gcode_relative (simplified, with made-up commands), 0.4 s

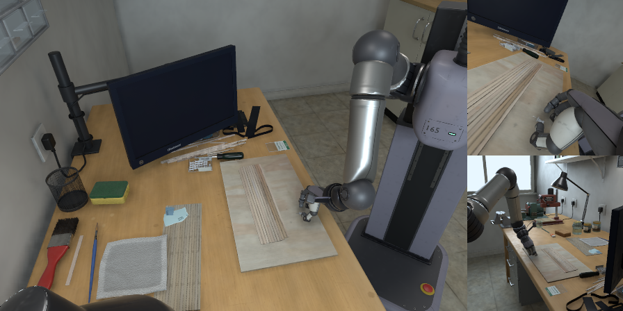R 444 -234 12, 25 -35 -90, -81 -58 1, 12, tips 14 22 91, 14 57 92, 5 37 62, -8 34 56. Camera 1024 -15 648, -65 -48 -59, -57 82 -4

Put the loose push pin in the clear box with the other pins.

G91 G1 X0.5 Y0.0 Z-7.6 A-0.3 B0.0 C0.4 S11.8
